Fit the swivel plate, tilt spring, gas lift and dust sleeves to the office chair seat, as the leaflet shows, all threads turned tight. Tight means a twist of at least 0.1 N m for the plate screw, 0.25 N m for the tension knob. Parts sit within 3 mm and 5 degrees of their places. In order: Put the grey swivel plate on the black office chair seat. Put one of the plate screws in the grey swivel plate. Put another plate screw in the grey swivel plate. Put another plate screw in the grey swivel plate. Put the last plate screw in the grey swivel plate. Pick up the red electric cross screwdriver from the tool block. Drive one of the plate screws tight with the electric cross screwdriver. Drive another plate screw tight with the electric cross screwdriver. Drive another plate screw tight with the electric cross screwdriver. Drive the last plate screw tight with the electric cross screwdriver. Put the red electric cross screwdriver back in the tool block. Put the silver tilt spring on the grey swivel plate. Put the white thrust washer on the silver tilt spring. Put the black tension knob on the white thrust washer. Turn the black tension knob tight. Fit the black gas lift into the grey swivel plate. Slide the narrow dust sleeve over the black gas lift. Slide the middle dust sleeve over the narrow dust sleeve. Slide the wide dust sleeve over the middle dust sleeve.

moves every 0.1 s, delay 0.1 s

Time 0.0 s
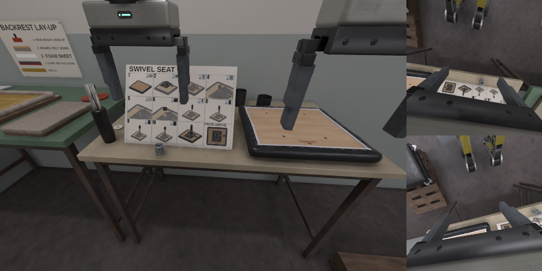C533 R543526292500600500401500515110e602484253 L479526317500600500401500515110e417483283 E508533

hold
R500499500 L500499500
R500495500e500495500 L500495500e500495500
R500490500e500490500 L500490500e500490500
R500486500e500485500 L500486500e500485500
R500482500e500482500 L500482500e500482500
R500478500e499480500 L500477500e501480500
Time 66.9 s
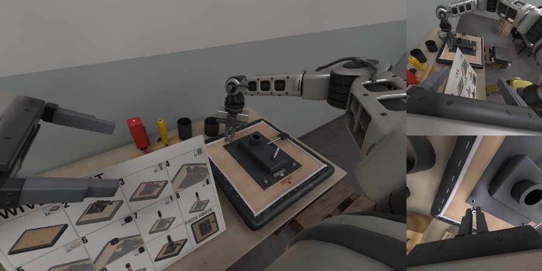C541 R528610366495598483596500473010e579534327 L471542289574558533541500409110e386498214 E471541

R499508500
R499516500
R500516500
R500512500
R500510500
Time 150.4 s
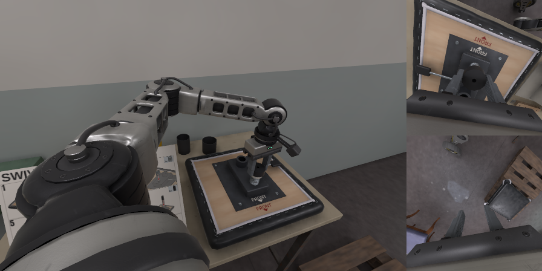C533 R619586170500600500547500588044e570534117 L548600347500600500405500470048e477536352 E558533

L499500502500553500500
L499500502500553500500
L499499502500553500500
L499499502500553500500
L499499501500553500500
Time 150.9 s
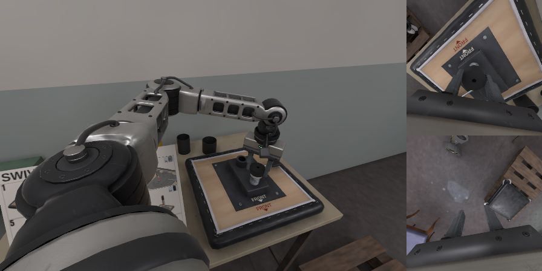C533 R619586170500600500547500588044e570534117 L548600347500600500423500564048e477536352 E558533

L499499501500550500500
L499499501500531500500e500496501
L500499501500511500500
hold
hold
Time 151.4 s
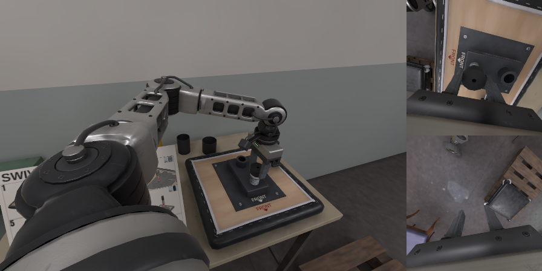C533 R619586170500600500547500588044e570534117 L548600348500600500471500596048e477536352 E558533

L500499501500499500513
L499499501500494500500
L499500500500475500500
L500501500500456500500
L500500500500447500500
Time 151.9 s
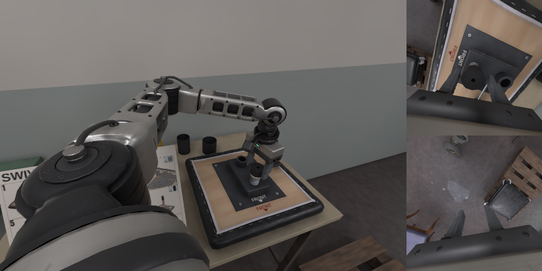C533 R619586170500600500547500588044e570534117 L548600348500600500447500585061e477536352 E558533

L500500500500445500500
L500500500500445500500
L501500500500445500500e501497501
L500500499500445500500
L500500499500445500500
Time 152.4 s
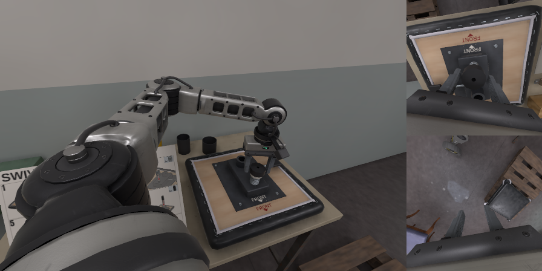C533 R619586170500600500547500588044e570534117 L548600348500600500400500497061e477536352 E558533

L500500500500445500500
L500500501500445500500
L500500500500445500500
L500500500500445500500e499497501
L500500500500445500500
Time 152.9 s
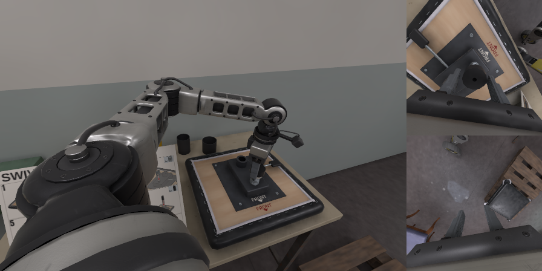C533 R619586170500600500547500588044e570534117 L548600348500600500453500412061e477537352 E558533

L501499500500445500500
L500500500500446500500
L500501500501446500500
L500500500501445500500
L500500500500445500500e500497501
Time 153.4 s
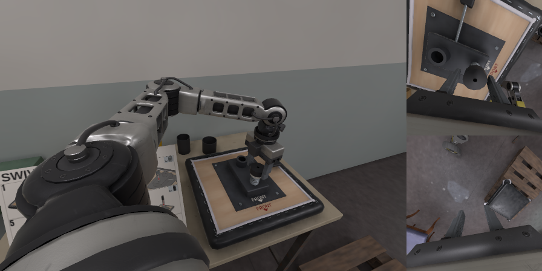C533 R619586170500600500547500588044e570534117 L548600348500600500552500415061e477536352 E558533

L500500500500445500500
L500499500500445500500
L499500500500445500500
L500501500500445500500
L500500500500445500500
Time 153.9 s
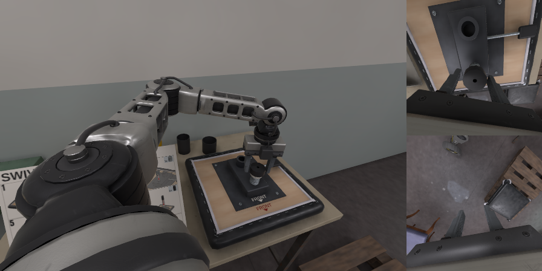C533 R619586170500600500547500588044e570534117 L548599348500600500600500503061e477536352 E558533

L500500500500445500500
L500500500500445500500e500496501
L500500500500449500460
L501499500500470500460
L500500500500495500460
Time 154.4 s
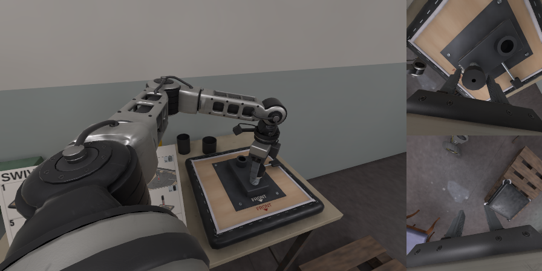C533 R619586170500600500547500588044e570534117 L548599348500600500554500584049e477536352 E558533

L500500500500523500490
L500500500500545500490
L500500500500554500490
L500500500500555500500
L500500500500555500500
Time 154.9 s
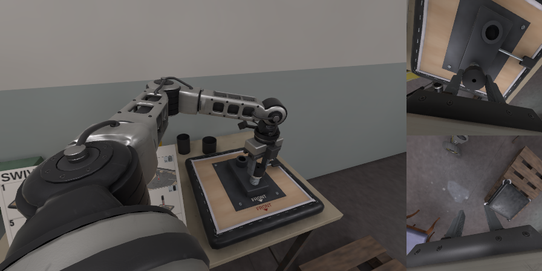C533 R619586170500600500547500588044e570534117 L548599348500600500594500535049e477536351 E558533

L499500500500555500500e500496501
L499500500500555500500
L499500500500555500500
L499500500500555500500
L498500500500555500500
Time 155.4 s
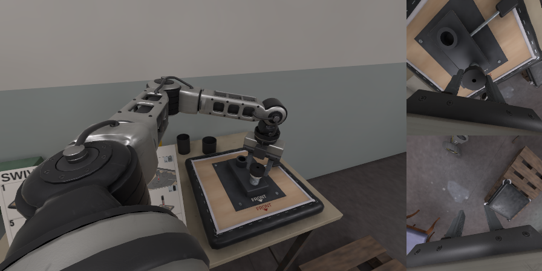C533 R619586170500600500547500588044e570534117 L549599348500600500577500437049e477536351 E558533

L498500500500555500500
L498500500500555500500
L498500500500555500500e499496501
L498500501500555500500
L498500501500554500500
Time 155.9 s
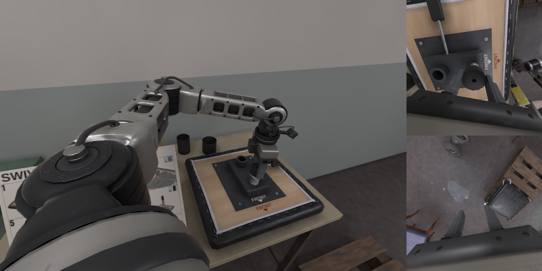C533 R619586170500600500547500588044e570534117 L549600348500600500484500401049e477536352 E558533

L498500501500554500500
L498500501500555500500
L498500502500555500500
L498500502500555500500
L498500502500555500500
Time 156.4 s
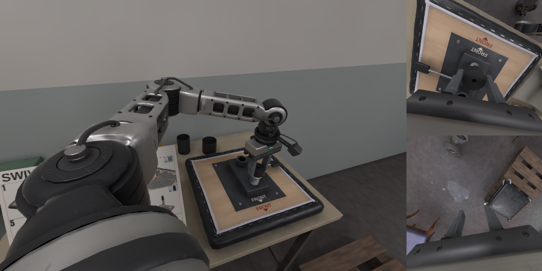C533 R619586170500600500547500588044e570534117 L549600347500600500407500464049e477536352 E558533

L499500502500555500500e499496501
L499500502500554500500
L499500502500554500500
L499499502500555500500
L499499502500555500500
